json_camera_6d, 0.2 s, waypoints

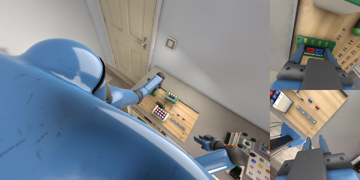R 445 340 632, -6 18 98, 98 -16 9, 30. L 208 -1 960, -5 52 85, -51 72 -47, 70. Base. Camera 874, 0 -48 -88
{"right": {"position": [0.445, 0.340, 0.632], "rotation": [-0.171, -0.971, 0.169, 0.983, -0.158, 0.092], "gripper": 0.030}, "left": {"position": [0.208, -0.001, 0.960], "rotation": [0.861, 0.454, -0.230, -0.507, 0.720, -0.474], "gripper": 0.070}, "base": [0.000, 0.000, 0.000]}

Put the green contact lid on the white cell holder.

{"right": {"position": [0.445, 0.340, 0.632], "rotation": [-0.171, -0.971, 0.169, 0.983, -0.158, 0.092], "gripper": 0.030}, "left": {"position": [0.209, -0.001, 0.960], "rotation": [0.861, 0.454, -0.230, -0.507, 0.720, -0.474], "gripper": 0.030}, "base": [0.000, 0.000, 0.000]}
